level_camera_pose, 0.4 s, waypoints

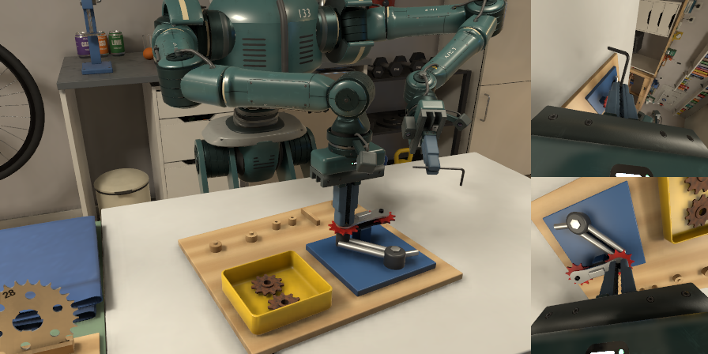R 128 386 697, 0 100 0, -93 0 -37, 7. L 309 345 813, -8 49 -87, -4 -87 -49, 3. Base. Camera 1271, 0 41 91, 100 1 0
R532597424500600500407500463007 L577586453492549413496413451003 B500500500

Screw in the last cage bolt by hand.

R532596424500600500417500556000 L577586453492549413496413451000 B499500500
